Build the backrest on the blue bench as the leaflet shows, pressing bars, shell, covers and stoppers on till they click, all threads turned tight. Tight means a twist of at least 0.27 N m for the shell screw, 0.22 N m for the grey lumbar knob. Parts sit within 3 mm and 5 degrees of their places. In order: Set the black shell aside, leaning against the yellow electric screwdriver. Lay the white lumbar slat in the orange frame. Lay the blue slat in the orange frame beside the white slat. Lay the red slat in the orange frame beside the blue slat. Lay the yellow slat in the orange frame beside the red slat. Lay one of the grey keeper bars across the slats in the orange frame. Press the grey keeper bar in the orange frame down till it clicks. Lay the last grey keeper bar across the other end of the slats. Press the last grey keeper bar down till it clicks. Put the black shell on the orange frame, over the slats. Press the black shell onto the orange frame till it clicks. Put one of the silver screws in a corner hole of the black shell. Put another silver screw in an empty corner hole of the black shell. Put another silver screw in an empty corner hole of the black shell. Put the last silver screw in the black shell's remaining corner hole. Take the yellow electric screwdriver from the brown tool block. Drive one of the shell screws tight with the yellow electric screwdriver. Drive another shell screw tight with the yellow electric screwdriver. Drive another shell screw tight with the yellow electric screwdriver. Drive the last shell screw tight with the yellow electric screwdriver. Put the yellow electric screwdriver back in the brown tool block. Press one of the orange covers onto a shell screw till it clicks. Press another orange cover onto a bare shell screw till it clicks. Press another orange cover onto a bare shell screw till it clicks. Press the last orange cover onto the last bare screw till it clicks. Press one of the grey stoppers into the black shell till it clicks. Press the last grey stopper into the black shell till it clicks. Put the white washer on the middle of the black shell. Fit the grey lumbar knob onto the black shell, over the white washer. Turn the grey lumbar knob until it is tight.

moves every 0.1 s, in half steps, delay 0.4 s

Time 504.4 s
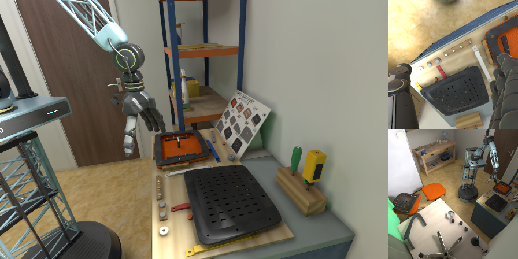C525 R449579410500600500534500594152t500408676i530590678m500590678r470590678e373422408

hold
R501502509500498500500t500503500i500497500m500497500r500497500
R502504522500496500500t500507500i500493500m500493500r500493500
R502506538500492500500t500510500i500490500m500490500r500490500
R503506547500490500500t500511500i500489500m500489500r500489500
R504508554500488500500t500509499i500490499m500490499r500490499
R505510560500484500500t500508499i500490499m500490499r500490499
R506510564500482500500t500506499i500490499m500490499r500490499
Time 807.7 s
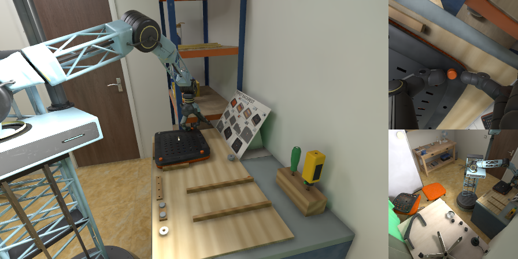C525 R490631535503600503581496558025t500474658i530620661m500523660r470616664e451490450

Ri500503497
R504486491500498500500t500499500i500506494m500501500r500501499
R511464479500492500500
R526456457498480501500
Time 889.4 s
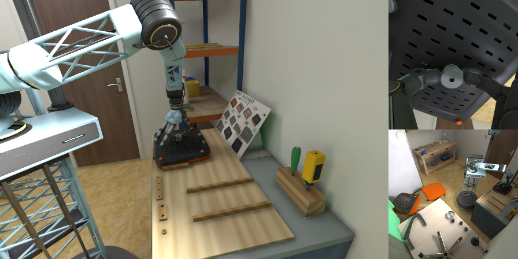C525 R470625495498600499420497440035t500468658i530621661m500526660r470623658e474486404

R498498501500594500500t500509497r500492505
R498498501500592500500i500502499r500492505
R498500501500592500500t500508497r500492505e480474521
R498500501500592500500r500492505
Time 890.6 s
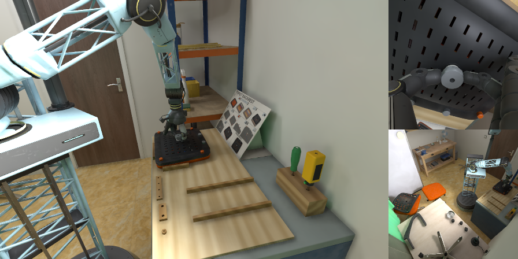C525 R470626495498600502449497586032t500470658i530604673m500525659r470596676e462470417

R500500500499602498500
R502500499500606500500
R502500499500608500500
R501498497500610500500
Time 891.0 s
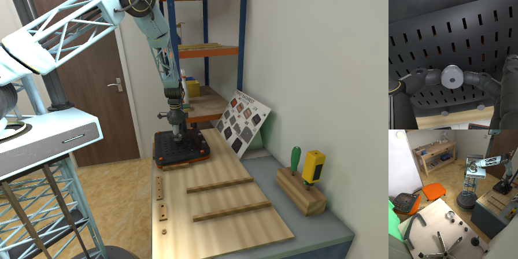C525 R471626495500600503516497599032t500470658i530603673m500525660r470595676e454464425

R501498497499612498500
R499500498499612498500
R499500498499614498500
R499500498500614500500
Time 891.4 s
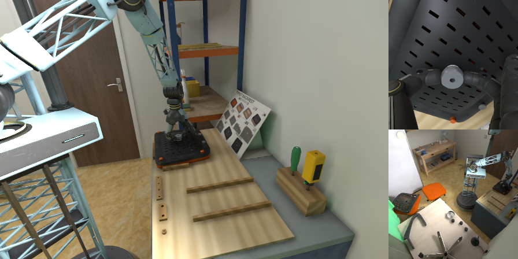C525 R471626495501600502573498568032t500470658i530603673m500525660r470595676e446460434

R499500498500614500500
R498500497500614500500
R498500497499614498500
R498500497499614498500e459504536
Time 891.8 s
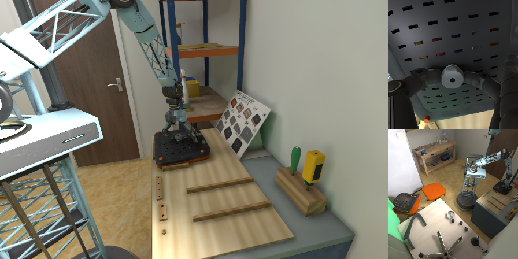C525 R471626495503600500600497494032t500470658i530603673m500525660r470595676e436458444

R498500497499614498500
R498500497500614500500
R496500498500614500500
R497500499500598500500t500504498i500503498m500493497
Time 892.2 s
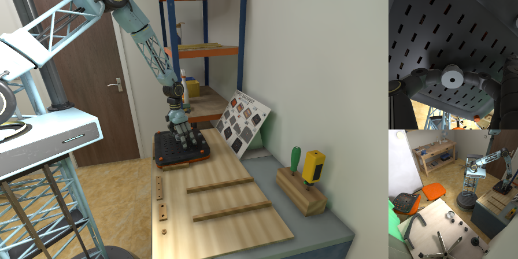C525 R471626494501600498556497417032t500470658i530603673m500525660r470595676e427458453

R499500498499556498500t500501500i500501500m500499500
Rt500499500m500501500
hold
R499500498t500499500m500501500
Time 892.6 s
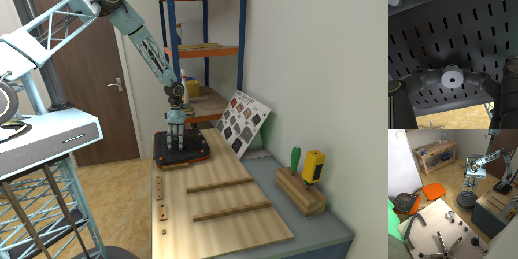C525 R471626494499600497479497402032t500470658i530603673m500525660r470595676e419459460

R499500498502500499500t500499500m500501500
Rt500496500i500501500m500505500r500504498
R499500498500500500500t500493502i500511493m500508500r500515492
Rt500493502i500515489r500522487
